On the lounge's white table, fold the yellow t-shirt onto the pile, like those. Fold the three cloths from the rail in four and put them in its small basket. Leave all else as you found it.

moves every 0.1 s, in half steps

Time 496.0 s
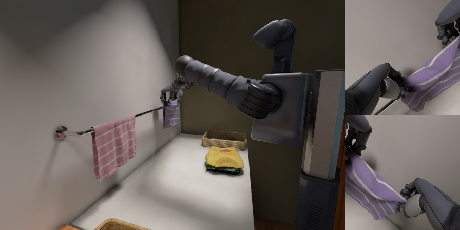C509 R506529590482598507405481524013t515532625i521560625m504560625r487556621l473557609e612497556 L489527545481598508586520453000t516461625i522447626m504450625r488454621l473452609e514477449

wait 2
Rt500509498
hold
Rt500511497i500496499m500499500 Lt500483494i498509496
R497508499t501516495i500493498m500498499 L502506499t501482493i498510496m500505498r500501500
R497504499t502520494i500491498m500497499 L502500499
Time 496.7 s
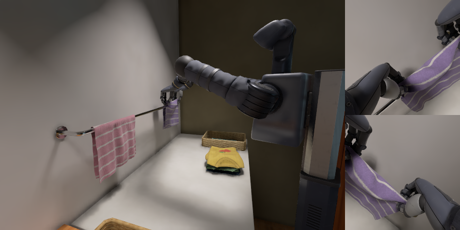C509 R506529590482598507405481524011t515533625i521560625m504559624r487556621l473557609e612497556 L489527545481598508586520453000t516461624i521447626m504450625r488455621l473452609e514477449

R498502501t502520493i500491497 L501494497t501482493
R498504501 L501492497i500511496
R496508502m500498499r500499500l500499500 L499494498e502496499
Rt501511496e499494498 L498498501e503498501
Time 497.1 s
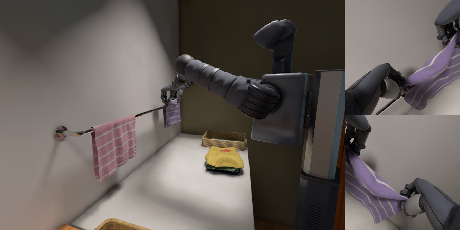C509 R506528590482598507405481524000t516542622i521556624m504558624r487555621l473557609e612496556 L490525545482598507586519453000t516461625i522447626m503451625r488455621l473452609e515476449

R498506501 Le503496503
R500506500
R500504500
R500502500
